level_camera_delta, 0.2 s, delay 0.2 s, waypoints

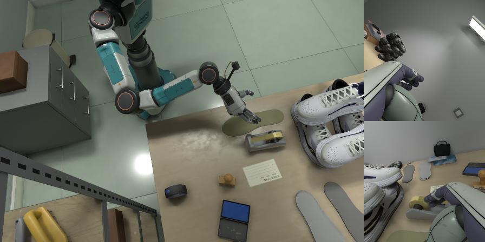R 203 820 419, 77 63 11, 9 6 -99, 93, tips 15 -10 122, 24 103 119, 6 105 123, -9 32 78, -19 32 71. L 150 546 835, -33 -17 -93, -94 1 34, 93, tips 15 10 122, 21 -103 119, 4 -105 123, -13 -106 119, -28 -101 98. Camera 937, -8 91 41, 100 8 0

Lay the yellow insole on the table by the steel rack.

R519520512488494507500t500500500i499500500m500500500r500500500l501500500 L500500500500500500500
